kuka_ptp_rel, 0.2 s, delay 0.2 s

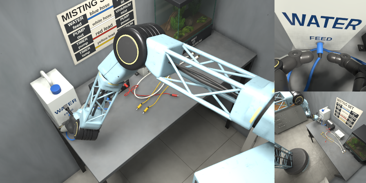R joints -24 86 24 79 34 -46 47, 788 507 49, 75 20 -63, 31 -95 7, 27, tips 0 -26 158, 30 123 159, 0 24 160, -30 127 155. Torso joints 783. Camera -18 392 1106, 61 -17 -78, -36 -93 -8

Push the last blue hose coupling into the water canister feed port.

PTP_REL {A1 1.47, A2 0.25, A3 0.50, A4 4.22, A5 -8.84, A6 -6.86, A7 6.57}
GRIP(26.7)
SET_ring({ring_x 0.0, ring_y -1.2, ring_z 1.5})
